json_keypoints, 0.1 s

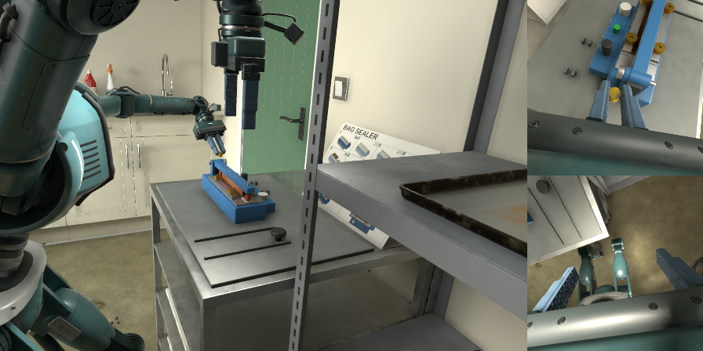R 379 -173 383, 0 0 -100, 0 -100 0, 110. L 490 502 141, 27 -69 -68, -95 -30 -7, 17. Base. Camera 224 -765 481, 31 90 -31, 95 -31 5
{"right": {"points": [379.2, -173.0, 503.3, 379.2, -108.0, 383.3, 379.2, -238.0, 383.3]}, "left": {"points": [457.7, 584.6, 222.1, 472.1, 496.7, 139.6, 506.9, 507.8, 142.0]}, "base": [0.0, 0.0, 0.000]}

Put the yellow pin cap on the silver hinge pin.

{"right": {"points": [379.2, -173.0, 503.3, 379.2, -107.9, 383.3, 379.2, -237.9, 383.3]}, "left": {"points": [454.2, 574.3, 244.1, 473.2, 495.6, 155.0, 492.8, 499.5, 158.0]}}
